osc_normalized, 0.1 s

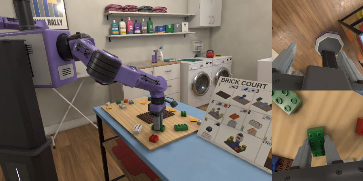R 146 -569 35, 0 0 -100, -97 25 0, 31. L 478 292 387, 0 0 -100, 0 -100 0, 94. Camera -642 -679 444, 93 25 -27, 24 -97 -6

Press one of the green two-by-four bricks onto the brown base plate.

[0.017, 0.015, 0.050, 0.001, 0.001, -0.015, 0.56, 0.000, 0.000, 0.000, 0.000, 0.000, 0.000, -1.00]
